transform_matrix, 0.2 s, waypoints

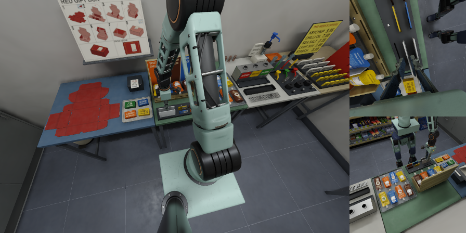R 456 84 93, 0 0 -100, -100 0 0, 20. Base. Camera -14 121 758, 49 -10 -87, -20 -98 0
matrix: 0.003 -1.000 -0.004 0.456 -1.000 -0.003 0.005 0.084 -0.005 0.004 -1.000 0.093; gripper: 0.020
base: 0.000 0.000 0.000

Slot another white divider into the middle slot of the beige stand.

matrix: 0.002 -1.000 -0.001 0.456 -1.000 -0.003 0.004 0.084 -0.004 0.001 -1.000 0.085
